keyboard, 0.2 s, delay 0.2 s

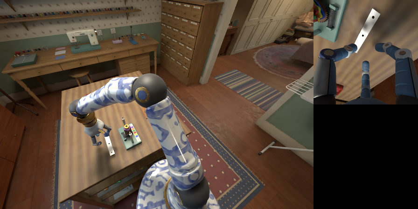R -309 602 331, -1 100 4, -87 1 -50, 45, tips 0 -29 147, 27 16 146, -27 15 147. Base. Camera 719, 0 72 70, 100 0 0

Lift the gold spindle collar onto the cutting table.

> d36 r8 w19 x3 thumb 0 -2 1 index 2 2 2 middle -2 1 1
